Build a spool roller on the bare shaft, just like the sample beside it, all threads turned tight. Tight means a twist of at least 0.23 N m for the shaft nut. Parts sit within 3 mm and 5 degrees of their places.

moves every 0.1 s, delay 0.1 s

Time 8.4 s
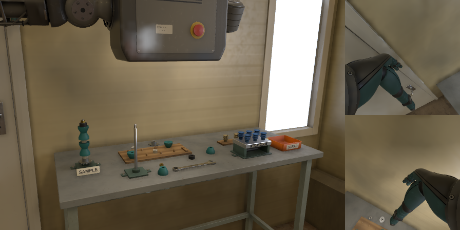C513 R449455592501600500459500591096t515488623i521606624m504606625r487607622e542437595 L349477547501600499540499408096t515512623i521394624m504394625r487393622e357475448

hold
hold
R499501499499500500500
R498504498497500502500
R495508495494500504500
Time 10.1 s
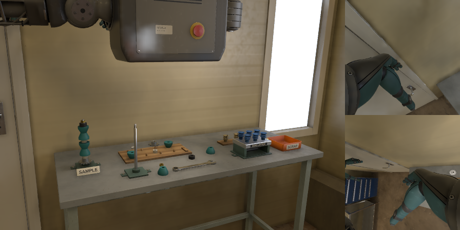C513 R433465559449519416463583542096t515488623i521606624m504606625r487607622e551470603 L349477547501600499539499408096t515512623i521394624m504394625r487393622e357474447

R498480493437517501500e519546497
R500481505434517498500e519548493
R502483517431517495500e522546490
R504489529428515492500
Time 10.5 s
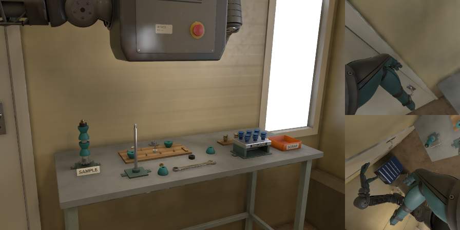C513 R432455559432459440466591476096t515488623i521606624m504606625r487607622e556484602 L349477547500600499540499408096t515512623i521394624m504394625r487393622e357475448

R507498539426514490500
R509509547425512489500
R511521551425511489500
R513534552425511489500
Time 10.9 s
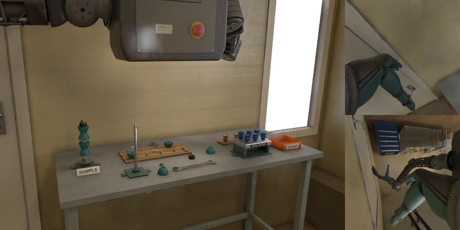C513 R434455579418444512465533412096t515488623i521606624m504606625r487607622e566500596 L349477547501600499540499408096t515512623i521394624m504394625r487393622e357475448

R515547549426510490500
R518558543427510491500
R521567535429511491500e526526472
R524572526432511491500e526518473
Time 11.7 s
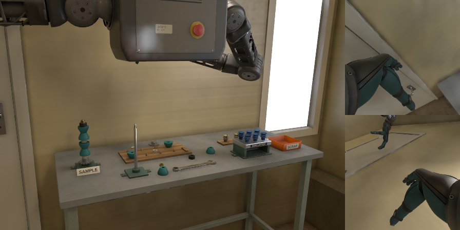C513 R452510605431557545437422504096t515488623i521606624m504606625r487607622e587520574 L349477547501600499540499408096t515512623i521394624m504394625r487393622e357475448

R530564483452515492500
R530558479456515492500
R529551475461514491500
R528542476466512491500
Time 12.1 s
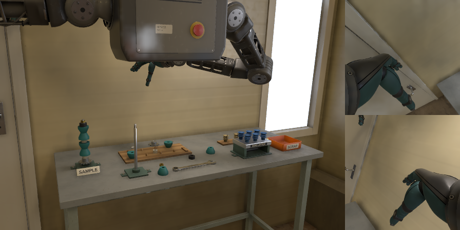C513 R465536596445583509437452562096t515488623i521606624m504606625r487607622e595522565 L349477547501600499540499408096t515512623i521394624m504394625r487393622e357475448

R525535476472511492500
R521529478477510493500
R517523480481508493500
R514516485485506495500
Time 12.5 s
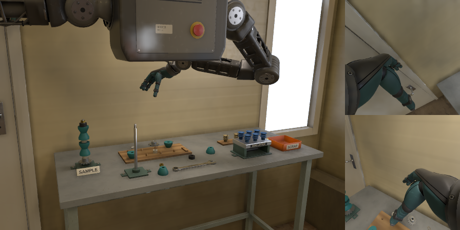C513 R476551584455587481446490584096t515488623i521606624m504606625r487607622e601522558 L349477547501600499540499408096t515512623i521394624m504394625r487393622e357475448

R510510490490504496500
R506506495495502498500
R501502498
hold
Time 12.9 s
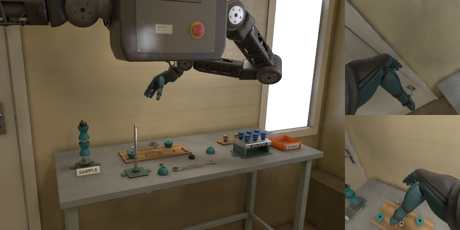C513 R479554581457586474449500586096t515488623i521606624m504606625r487607622e602521557 L349477547500600499540499408096t515512623i521394624m504394625r487393622e357475448

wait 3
Ri499500500m500490500r500497501
Ri497500500m500466493r500476499
Ri495500500m501445471r501442481
Ri495500500m502450457r502439455
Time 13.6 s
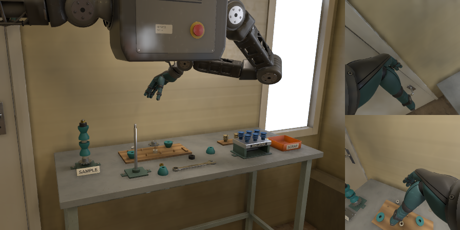C513 R478554581457586474449500586096t515488623i520606624m504594625r487600623e602521557 L349477547500600499540499408096t515512623i521394624m504394625r487393622e357475448

Rm502472461r503461449
Rm501491479r502488465
Rm501498492r501499485
Rm500500494r500500494
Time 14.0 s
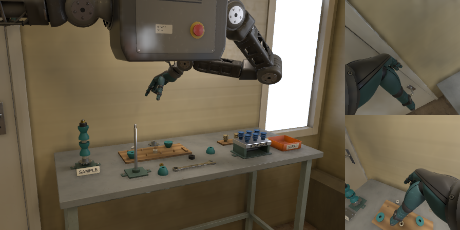C513 R478554581457586475449500586072t515488623i515605624m506544580r490540572e602521557 L349477547500600499540499408096t515512623i521394624m504394625r487393622e357475448

hold
Rm500500497
hold
hold
R503510511500501500500t500505502i500490502
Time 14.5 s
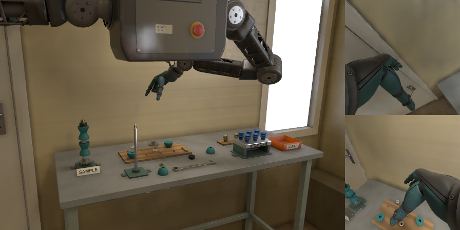C513 R478554581457586475449500586072t515488623i515605624m506544574r490540566e602521557 L349477547500600499540499408096t515512623i521394624m504394625r487393622e357475448

R507522522500502500500t500512502i500483502
R510533532500503499500t500511501i500484501
R511539536500503500500t500512500i500489500
R511543538500503500500t500509500i500489500
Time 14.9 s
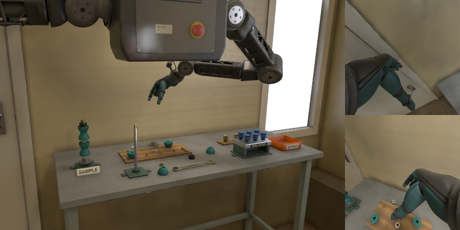C513 R481562589457587475451500587055t515498625i515590626m506544574r490540566e603521557 L349477547500600499540499408096t515512623i521394624m504394625r487393622e357475448

R512545538500503500500t500511500i500490500
R511545537500503500500t500512500i500496500
R510546535500503500500t500510500i500497500
R510547533501503500500t500508500i501489499m500500499r500501499
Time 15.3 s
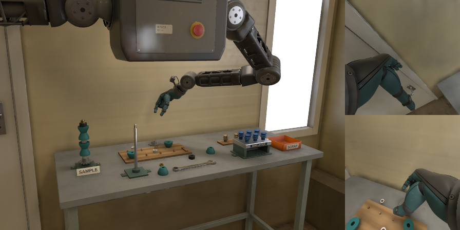C513 R485580604456586477454501589037t515510625i515579626m506544574r490540566e601523558 L349477547500600499540499408096t515512623i521394624m504394625r487393622e357475448

R510550531501503500500t500501500i500498500m500500501r500501500
R508551528500503500500t500508499i500491499m500500499
R507551524500503500500t500500499i499505500m500500501r500500501
R505546516500503499500t500499500e480511506
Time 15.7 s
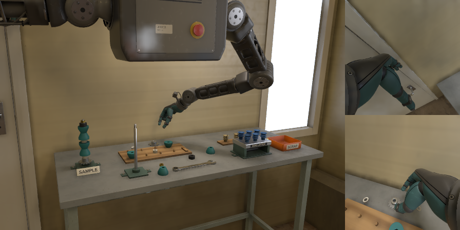C513 R489600617454586479458500591027t515517625i515574625m506544574r490541566e594527560 L349477547500600499540499408096t515512623i521394624m504394625r487393622e357475448

R504537508
R501521503i500502500
R500508501501501500500
hold
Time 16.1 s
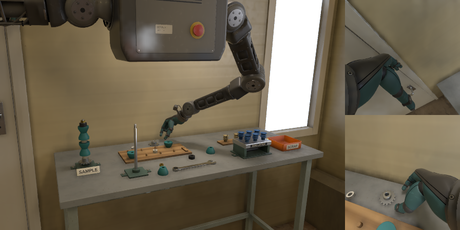C513 R490615621455587480460501592030t515516624i515577625m506544575r490541566e587531562 L349477547500600499540499408096t515512623i521394624m504394625r487393622e357475447

hold
R490503498500495500500t500501500
R480507496500490500500t501509499i501493499m500500499r500500499
R473510495500488500500t500503500i500497500
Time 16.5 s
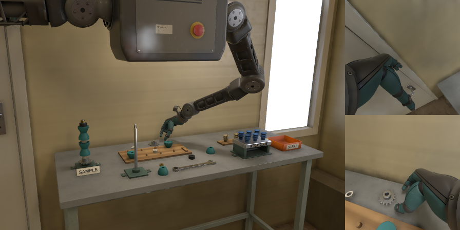C513 R489616621455587479459500591030t515516625i515577625m506544575r490541566e586531563 L349477547501600499540499408096t515512623i521394624m504394625r487393622e357475448

R475511493500489500500t500511498i501490499m500500498r500500498
R482511493500492500500t499498500i499502501m500500501r500499500
R489509495m500500501r500500501
R495506497r500500501
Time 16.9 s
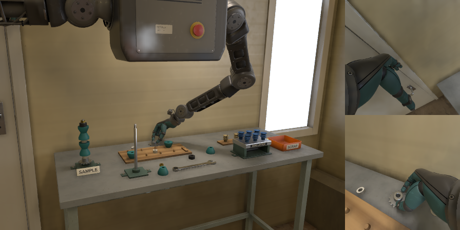C513 R479620618458587473445500584018t515524623i516570625m506544573r490540565e577528572 L349477547500600499540499408096t515512623i521394624m504394625r487393622e357475447

Ri500501500
hold
hold
hold
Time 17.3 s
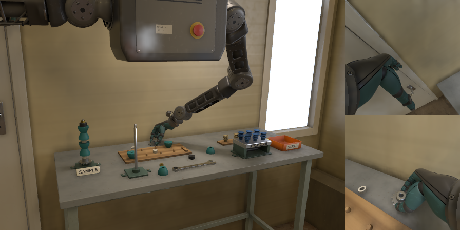C513 R478621617458587473445500583025t515519624i515574626m506544574r490540566e576529572 L349477547500600499540499408096t515512623i521394624m504394625r487393622e357475447

hold
Rt500505500i500495500
hold
Ri500495500
Rt500504500i500494500
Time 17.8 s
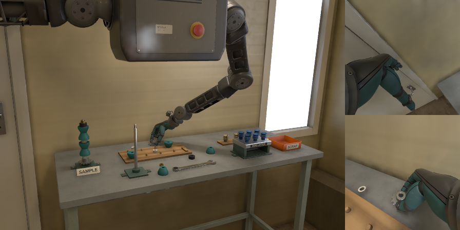C513 R478621617458587473445500583019t515523624i515571626m506544574r490540566e576529572 L349477547500600499540499408096t515512623i521394624m504394625r487393622e357475447

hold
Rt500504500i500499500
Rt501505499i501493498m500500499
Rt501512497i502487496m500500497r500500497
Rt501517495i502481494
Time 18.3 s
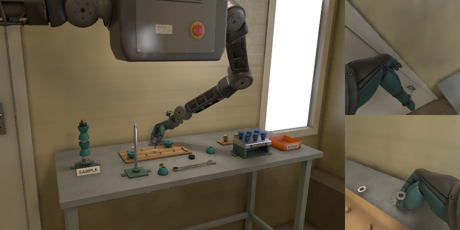C513 R478621617458587473445500583017t515524625i515569626m506544574r490540566e576529572 L349477547500600499540499408096t515512623i521394624m504394625r487393622e357475447

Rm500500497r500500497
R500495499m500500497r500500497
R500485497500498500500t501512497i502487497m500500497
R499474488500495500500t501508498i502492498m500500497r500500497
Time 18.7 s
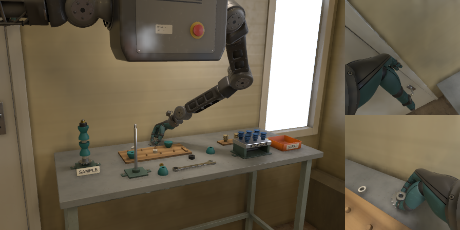C513 R478621617458587473445500583018t515523624i515568625m507544571r490540562e576529572 L349477547500600499540499408096t515512623i521394624m504394625r487393622e357475447

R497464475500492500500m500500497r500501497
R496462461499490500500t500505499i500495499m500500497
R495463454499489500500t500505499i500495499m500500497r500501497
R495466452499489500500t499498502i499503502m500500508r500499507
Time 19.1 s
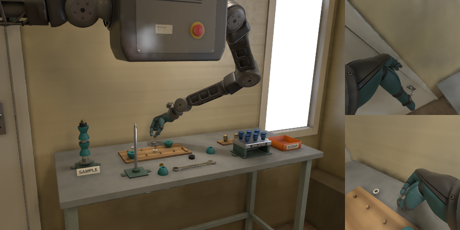C513 R477608608461587469437500578005t516532622i516559623m507544567r490541559e585526570 L349477547501600499540499408096t515512623i521394624m504394625r487393622e357475447

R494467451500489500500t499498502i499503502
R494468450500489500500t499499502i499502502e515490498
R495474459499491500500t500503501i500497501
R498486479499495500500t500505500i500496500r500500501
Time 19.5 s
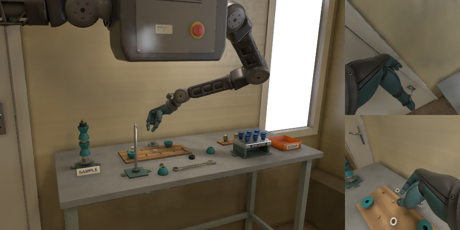C513 R475593585467587463425500566005t515532624i516560625m507544574r490540565e593521568 L349477547501600499540499408096t515512623i521394624m504394625r487393622e357475447

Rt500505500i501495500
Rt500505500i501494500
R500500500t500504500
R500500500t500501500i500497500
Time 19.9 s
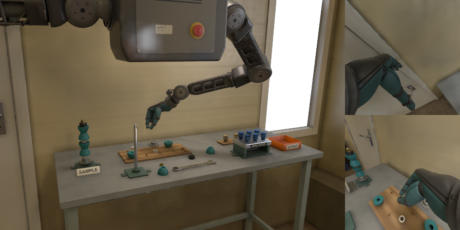C513 R475591582468587462423500564000t515537624i516555626m507544575r490540566e594521568 L349477547500600499540499408096t515512623i521394624m504394625r487393622e357475447

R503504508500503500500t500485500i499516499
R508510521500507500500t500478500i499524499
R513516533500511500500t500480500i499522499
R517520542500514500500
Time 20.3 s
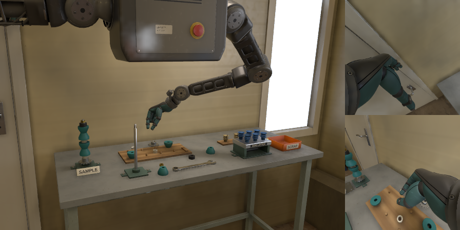C513 R476593586467587463426501567012t515527625i516565626m507544575r490540566e594521568 L349477547500600499540499408096t515512623i521394624m504394625r487393622e357475447

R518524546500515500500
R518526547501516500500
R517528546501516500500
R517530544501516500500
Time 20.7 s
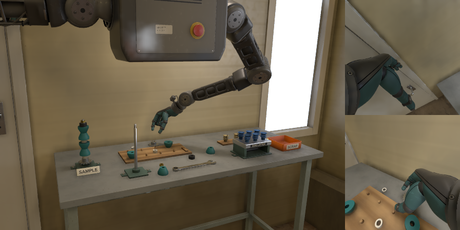C513 R484603607459587472443500582029t515516625i515577625m507544575r490540566e592524566 L349477547500600499540499408096t515512623i521394624m504394625r487393622e357475447

R514530536500514500500
R510528524500511500500
R505520512500507500500
R502509505501503500500
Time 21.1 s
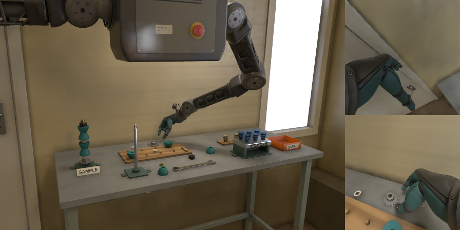C513 R488614619455586478458501591030t515516625i515577625m507544575r490540566e588529564 L349477547500600499540499408096t515512623i521394624m504394625r487393622e357475447

hold
hold
R491503497500495500500t500503500i500498500
R482506494500490500500t500506499i500496500m500500499
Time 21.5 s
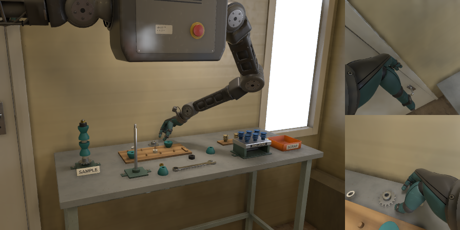C513 R489616620454587480460500592030t515516625i515577625m507544575r490540566e586530563 L349477547500600499540499408096t515512623i521394624m504394625r487393622e357475447

R476508493500488500500t500502500i500499500
R477509492500489500500i500499500
R483510493500493500500i500501500
R489508495500497500500m500500501
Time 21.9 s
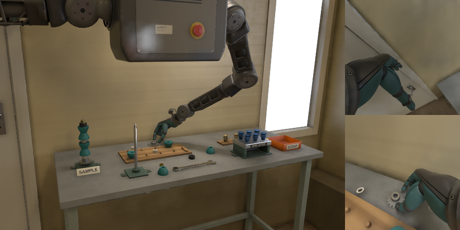C513 R481619617457587474447500585025t515519624i515575625m507544574r490540566e580527572 L349477547500600499540499408096t515512623i521394624m504394625r487393622e357475447

R495505496
hold
hold
R500500500
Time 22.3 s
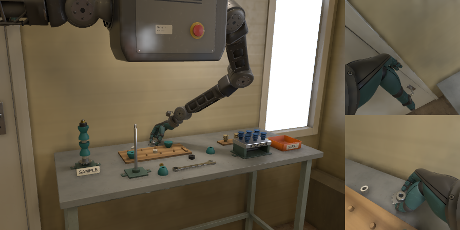C513 R478621616458587473445500583026t515519625i515575625m507544575r490540566e576527574 L349477547500600499540499408096t515512623i521394624m504394625r487393622e357475447

Rt500506500i500496500
hold
Ri500496500
Rt500505500i500496500
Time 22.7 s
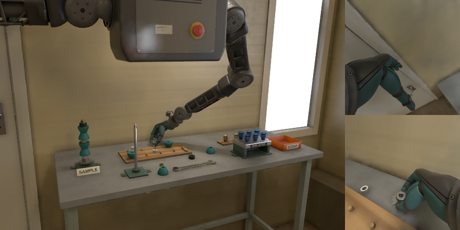C513 R478621616458587472445500584020t515523625i515572625m507544575r490540566e576527574 L349477547500600499540499408096t515512623i521394624m504394625r487393622e357475447

Rt500505500i500496500
Rt500505500i500496500
Rt500504499
Rt501510497i501491498m500500497r500500498
Rt501516495i502484496r500500497
Rt501518495i502483495m500500497
